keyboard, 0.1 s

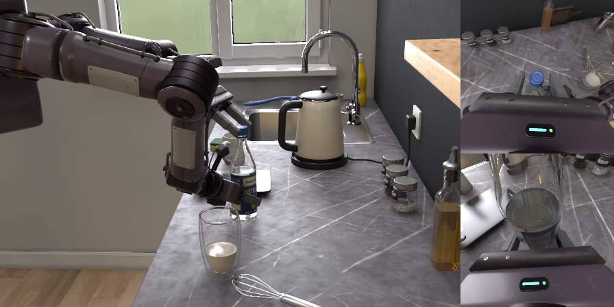R 15 570 1331, 62 52 58, 69 0 -73, 65. L 8 384 1328, 70 59 -39, -49 0 -87, 50. Camera 621, -1 32 95, 100 4 0

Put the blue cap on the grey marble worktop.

R> x10 L> e7
